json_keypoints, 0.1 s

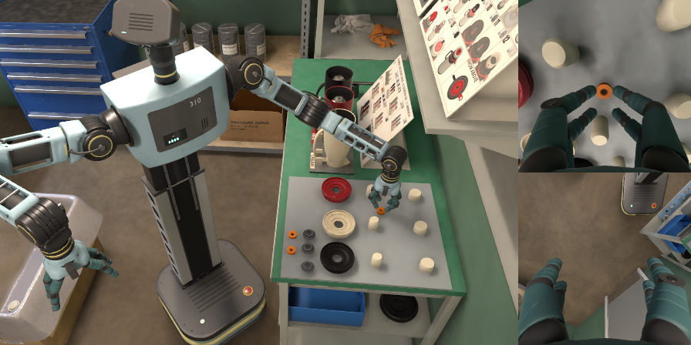R 381 -418 434, 0 0 -100, 0 100 0, 112, tips 19 -66 131, 19 66 131, -19 66 131, -19 -66 131. L 442 540 58, 0 0 -100, 88 48 0, 21, tips 18 18 131, 19 -19 131, -19 -19 131, -19 19 131. Base. Camera 1029 -362 1284, -58 38 -72, 58 81 -4
{"right": {"points": [381.4, -417.6, 554.3, 381.2, -483.4, 434.2, 381.2, -351.7, 434.4], "thumb": [18.6, -65.9, 131.2], "index": [18.6, 65.7, 131.2], "middle": [-18.6, 65.7, 131.2], "ring": [-18.6, -65.7, 131.2]}, "left": {"points": [441.7, 539.9, 178.5, 460.0, 549.7, 58.5, 424.0, 530.2, 58.4], "thumb": [18.3, 18.5, 131.1], "index": [18.6, -18.6, 130.9], "middle": [-18.6, -19.0, 131.0], "ring": [-18.6, 18.8, 130.8]}, "base": [0.0, 0.0, 0.000]}

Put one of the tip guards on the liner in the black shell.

{"right": {"points": [381.8, -418.0, 553.6, 381.5, -483.6, 433.5, 381.5, -351.9, 433.7]}, "left": {"points": [440.9, 539.8, 170.4, 459.3, 550.0, 50.4, 422.9, 529.8, 50.4], "thumb": [18.3, 18.6, 131.1], "index": [18.6, -19.5, 131.0], "middle": [-18.6, -19.2, 131.1], "ring": [-18.6, 19.1, 130.9]}}
